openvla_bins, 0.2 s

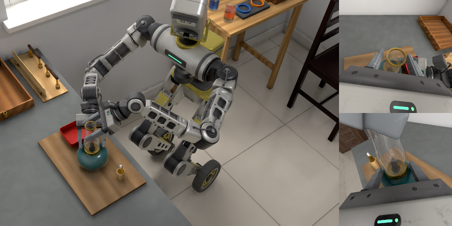R -290 122 1647, 10 94 -32, -99 5 -16, 74. L -291 62 1565, -85 47 25, -23 -74 64, 61. Base. Camera 2197, 9 -67 -74

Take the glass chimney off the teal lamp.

128 128 128 128 129 128 166 128 129 128 128 128 128 49 128 128 128
